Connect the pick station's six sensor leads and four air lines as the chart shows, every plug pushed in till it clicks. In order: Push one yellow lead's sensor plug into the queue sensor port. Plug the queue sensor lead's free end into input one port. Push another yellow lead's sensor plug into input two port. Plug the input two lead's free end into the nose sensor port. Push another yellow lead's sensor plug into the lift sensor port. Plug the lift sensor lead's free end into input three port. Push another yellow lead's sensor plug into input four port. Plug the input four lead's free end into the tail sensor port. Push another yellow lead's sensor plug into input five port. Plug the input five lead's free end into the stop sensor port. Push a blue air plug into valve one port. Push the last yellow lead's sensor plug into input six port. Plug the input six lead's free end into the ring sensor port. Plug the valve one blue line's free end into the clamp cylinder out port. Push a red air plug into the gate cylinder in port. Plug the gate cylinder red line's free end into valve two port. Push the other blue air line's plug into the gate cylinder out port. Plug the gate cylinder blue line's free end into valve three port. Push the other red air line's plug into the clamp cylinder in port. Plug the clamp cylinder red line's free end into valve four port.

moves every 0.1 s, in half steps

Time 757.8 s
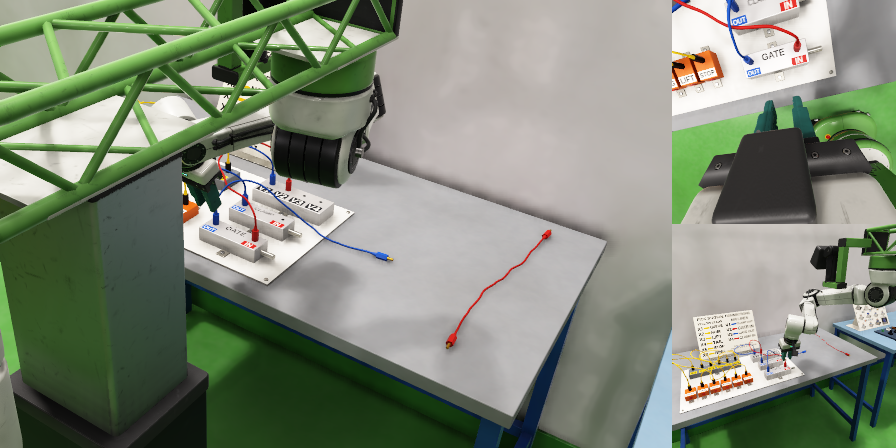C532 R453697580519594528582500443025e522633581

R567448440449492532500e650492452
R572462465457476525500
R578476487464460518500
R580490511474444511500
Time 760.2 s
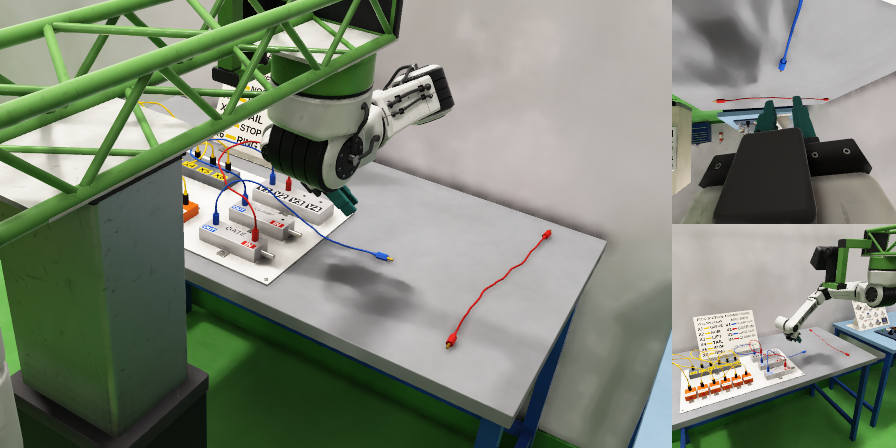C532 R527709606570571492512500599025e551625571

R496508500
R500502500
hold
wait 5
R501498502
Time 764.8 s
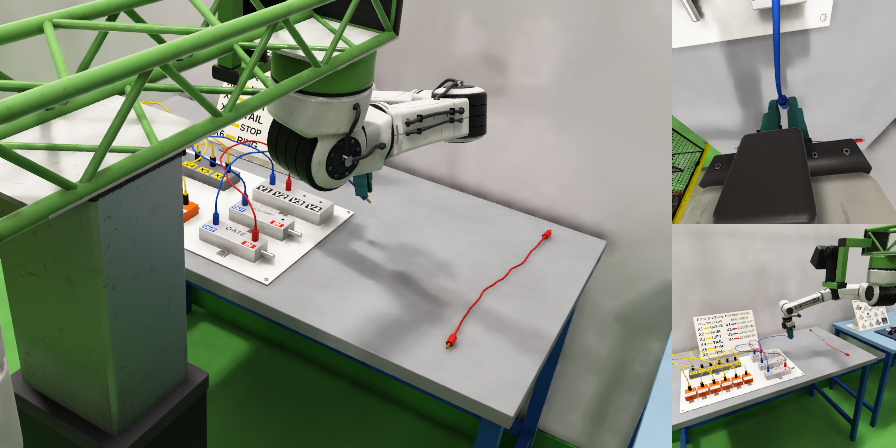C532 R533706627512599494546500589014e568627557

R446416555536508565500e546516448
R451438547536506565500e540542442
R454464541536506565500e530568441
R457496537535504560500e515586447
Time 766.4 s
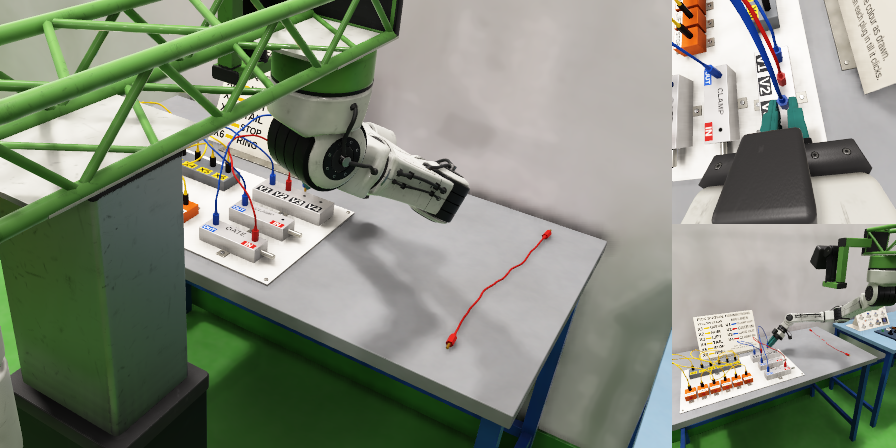C532 R502719651438569537552500586014e560662547

hold
hold
hold
hold
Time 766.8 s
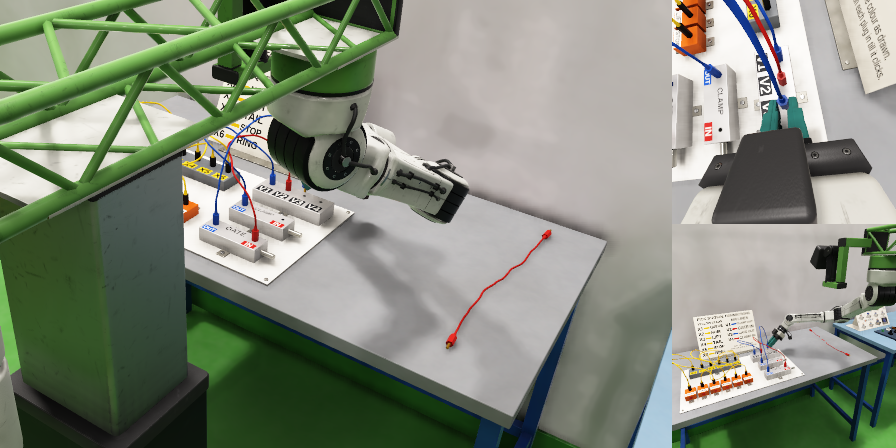C532 R502719651438569537552500586014e560662547

hold
hold
hold
R500504500
R500510500501500502500
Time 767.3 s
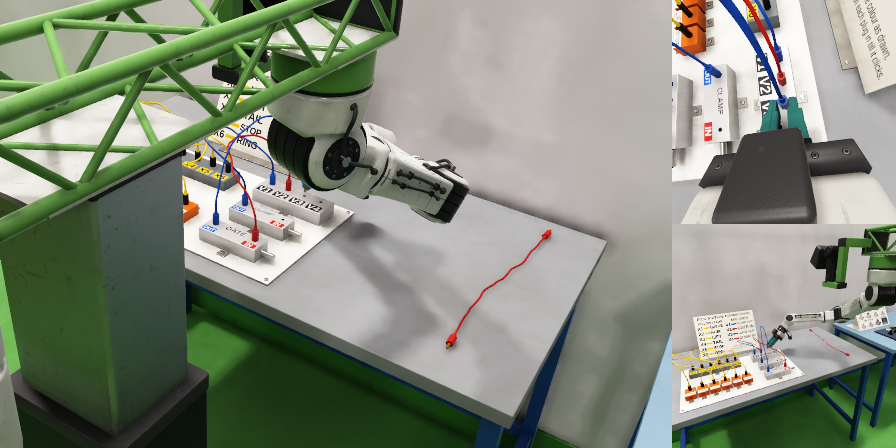C532 R502720651438569537552500586014e560662548

R499512498
R499510498
R500508500
R500508500
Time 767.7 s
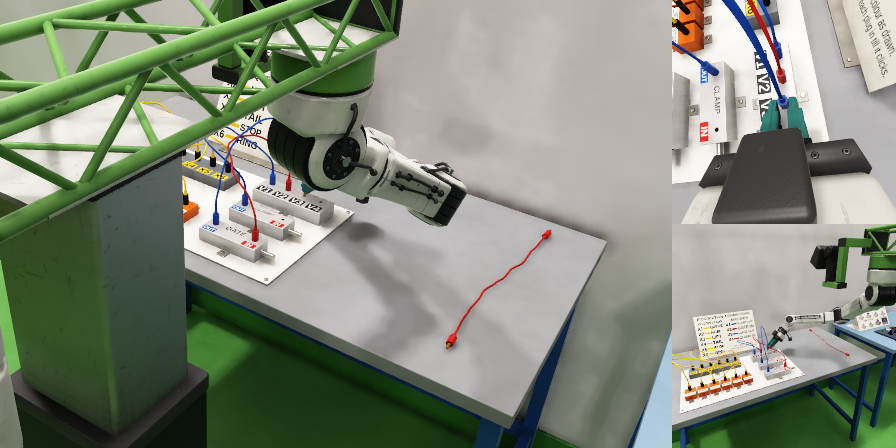C532 R502722651438569538552500586014e559664547

R500506500
R500506500
R500506500
hold
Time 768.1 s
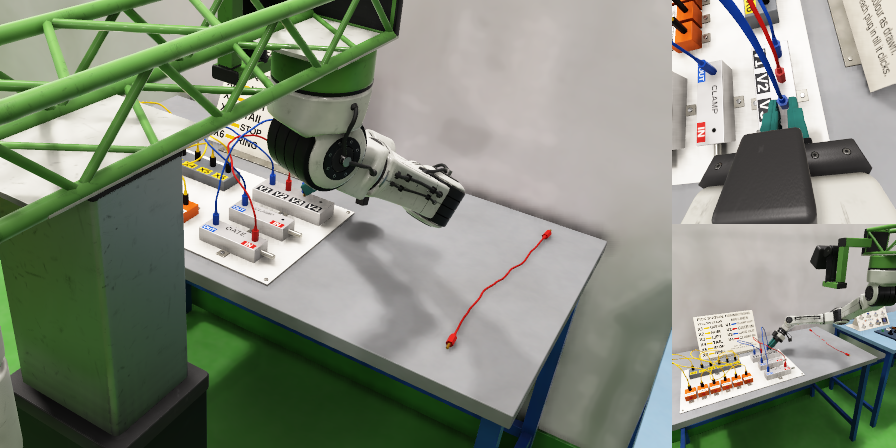C532 R502723651438568538552500586014e559665547

hold
hold
R501512497
R501522497497500499500
R499526498
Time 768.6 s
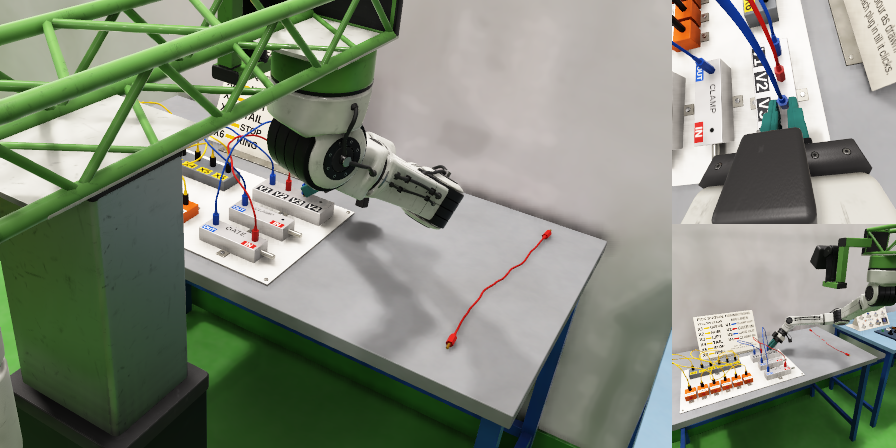C532 R502725651437568538552500586014e558665547

R499526498
R499526498
R501516497
R501510497
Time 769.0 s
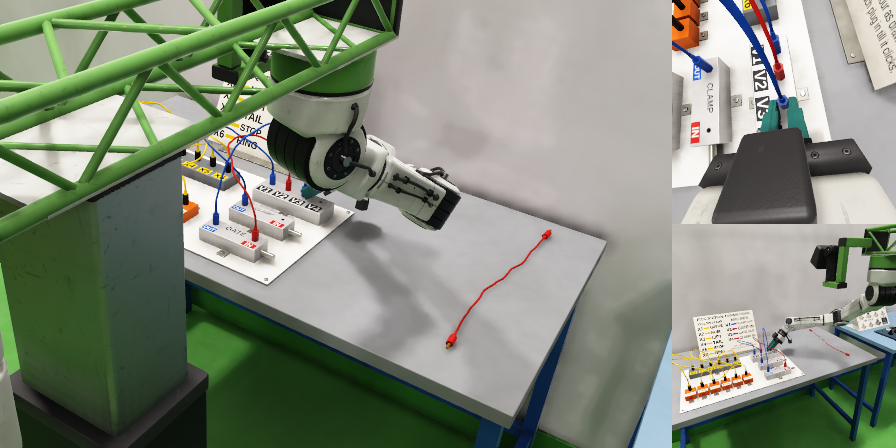C532 R502726651437567538552500586014e557666547

R501504497
R501500497
R501498497e506490503
R501496497
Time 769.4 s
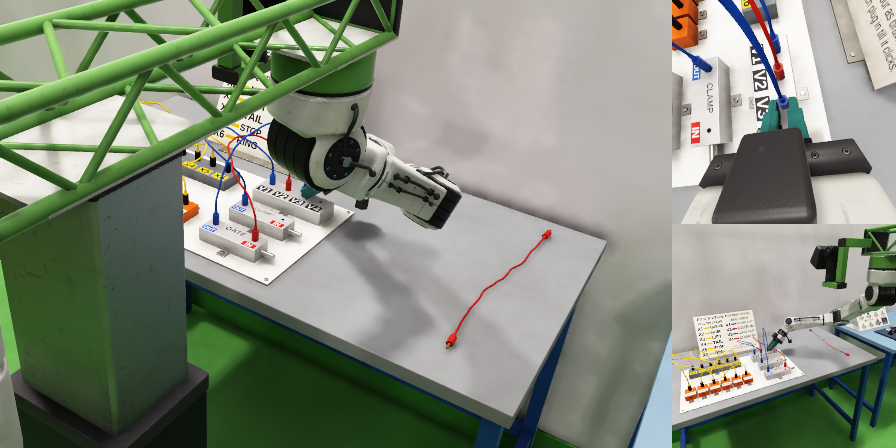C532 R501726651438569538552500585014e558665548

hold
hold
R501504497
R501510497
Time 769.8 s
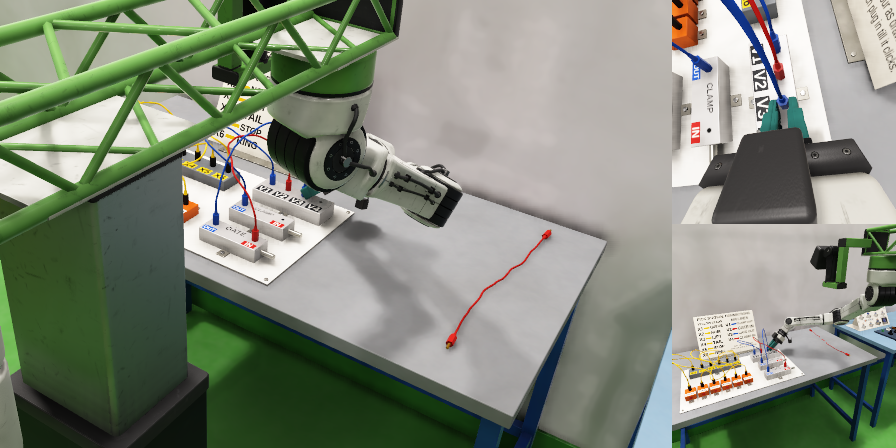C532 R502726651438568538552500586014e558665548

R501512497
hold
R501508497
R501502497
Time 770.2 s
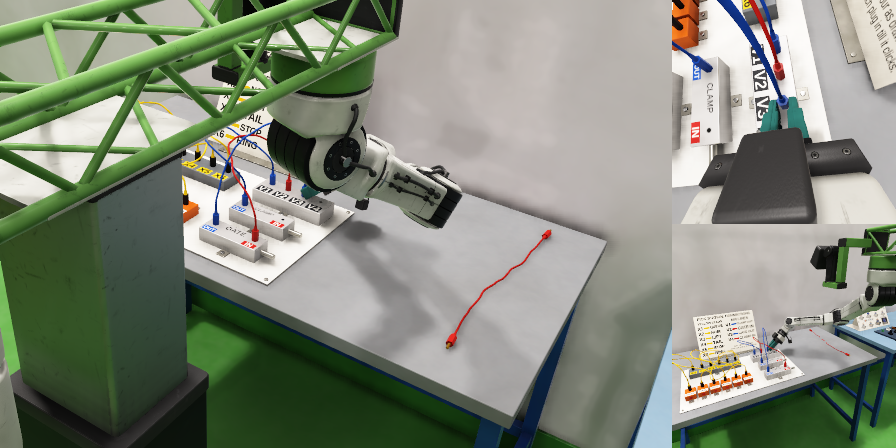C532 R502726651437568538552500586014e558666548

hold
hold
R500498500500500500500
hold
hold
hold
R500500500500500500511
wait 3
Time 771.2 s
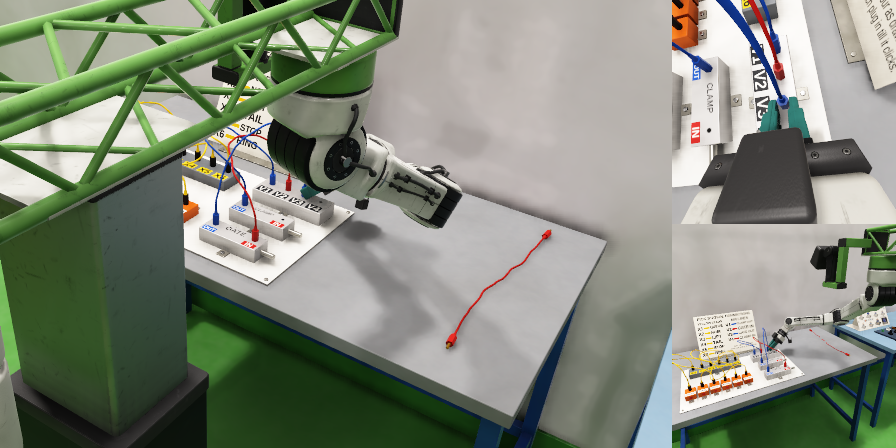C532 R502726651438568538552500586020e558665548

hold
hold
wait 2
R504496495
R509490492
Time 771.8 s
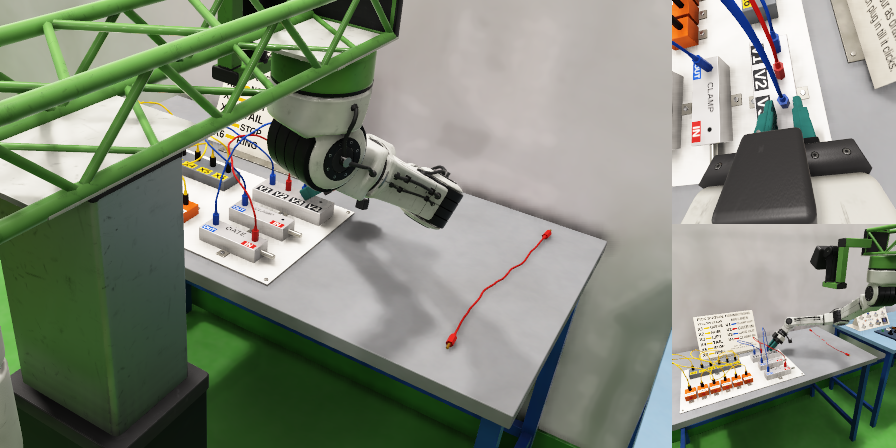C532 R502726651438568538552500586025e558665547

R520478486
R533464481
R547450473
R556438465e553474460
